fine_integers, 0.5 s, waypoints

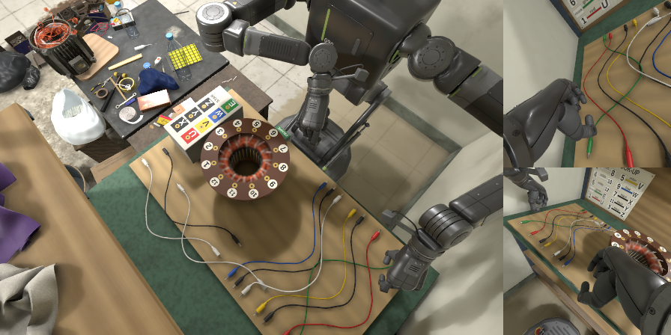R 303 150 155, -11 32 -94, 94 34 0, 13, tips 17 26 106, 18 65 107, 6 44 73, -10 40 65, -22 39 59. L 444 522 83, 1 0 -100, -92 -40 0, 15, tips 17 -25 106, 18 -66 107, 6 -44 74, -10 -40 66, -21 -39 59. Base. Camera 688 290 832, -23 -29 -93, -74 67 -2
30284,14964,15493,-16359,-23252,-2892,1318,1688,2629,10579,1768,6508,10677,603,4386,7336,-1007,4000,6525,-2157,3885,5919,44431,52196,8278,-26282,17202,-116,1456,1668,-2501,10595,1756,-6560,10710,606,-4353,7378,-959,-4018,6569,-2147,-3905,5938,0,0,0

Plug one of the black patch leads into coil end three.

30245,15107,15299,-16362,-23253,-2905,1424,1688,2629,10679,1728,6765,10756,603,4386,7436,-1007,4000,6625,-2143,3883,5980,44302,52628,7958,-26454,16884,-5,1353,1701,-2665,10635,1724,-6710,10729,629,-4350,7401,-978,-4017,6595,-2141,-3937,5970,-6,0,-2
